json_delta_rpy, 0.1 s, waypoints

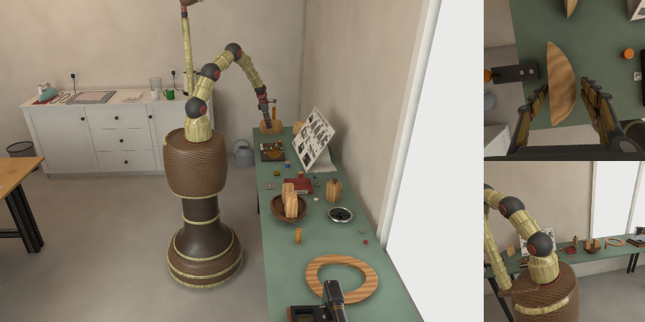R 458 531 74, 23 0 -97, 0 -100 0, 70. Base. Camera 457 -1891 1083, -8 87 -48, 100 7 -3

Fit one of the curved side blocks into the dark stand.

{"arm": {"position": {"x": 1.7, "y": 0.4, "z": -8.2}, "rotation": {"roll": 0.1, "pitch": 0.0, "yaw": 0.6}}, "base": {"forward": -0.1, "left": 0.5, "turn_left": 0.0}}
